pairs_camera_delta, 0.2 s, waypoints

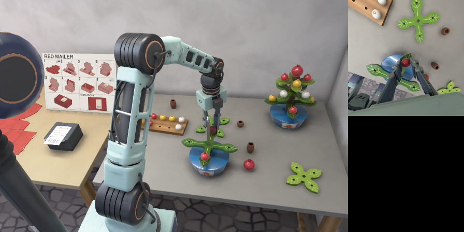R 154 44 1096, 11 76 65, 88 -38 30, 27. Base. Camera 890, -10 -76 -64

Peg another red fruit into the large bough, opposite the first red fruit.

position x=+1 y=+0 z=+1 rotation rx=+0.1 ry=+0.0 rz=+0.0 grip=+15 | base forward=+0 left=+0 turn_left=+0.0
